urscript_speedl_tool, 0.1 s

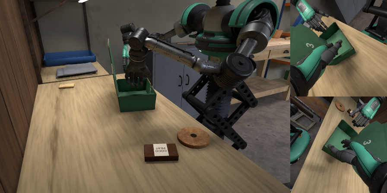R -66 286 1019, -2 99 16, 16 16 -97, 46, tips 70 65 104, 25 127 111, 3 124 123, -15 110 121, -33 94 105. L -20 287 723, 3 98 -17, 17 -18 -97, 0, tips 64 -96 80, 23 -80 105, 5 -84 111, -13 -78 106, -32 -69 91. Base. Camera 1241, 0 40 92, 100 1 0

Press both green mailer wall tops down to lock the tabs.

speedl(in_tool([0.000, 0.000, 0.000, 0.00, 0.00, 0.00]), a=5) # right
rq_move(180) # right
set_thumb([-0.027, 0.030, -0.021]) # right
set_index([0.001, 0.017, -0.018]) # right
set_middle([0.000, 0.000, 0.000]) # right
set_ring([-0.002, 0.007, -0.011]) # right
set_little([-0.004, 0.022, -0.027]) # right
speedl(in_tool([0.000, 0.000, 0.000, 0.00, 0.00, 0.00]), a=5) # left
rq_move(255) # left
set_thumb([0.000, 0.000, 0.000]) # left
set_index([0.000, 0.000, 0.000]) # left
set_middle([0.000, 0.000, 0.000]) # left
set_ring([0.000, 0.000, 0.000]) # left
set_little([0.000, 0.000, 0.000]) # left
set_base([0.000, 0.000, 0.00])
